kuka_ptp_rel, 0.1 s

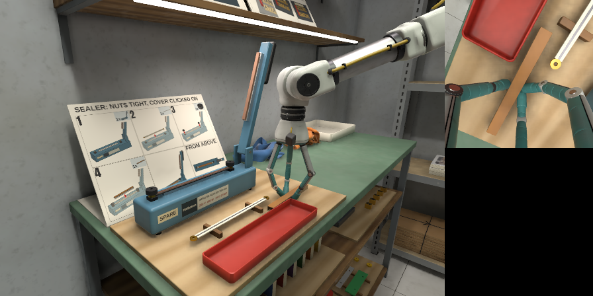R joints 84 69 -109 108 80 -68 46, 500 -411 24, 0 0 -100, 100 -8 0, 13, tips 0 -21 200, 8 6 198, -3 7 199. Torso joints 417. Camera 198 204 342, 63 -73 -28, -76 -65 0

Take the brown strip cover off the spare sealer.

PTP_REL {A1 0.84, A2 0.39, A3 0.55, A4 0.77, A5 0.52, A6 -1.24, A7 0.11}
GRIP(15.5)
SET_index({index_x 1.5, index_y 0.6, index_z -0.5})
SET_middle({middle_x -1.9, middle_y 1.2, middle_z -0.4})
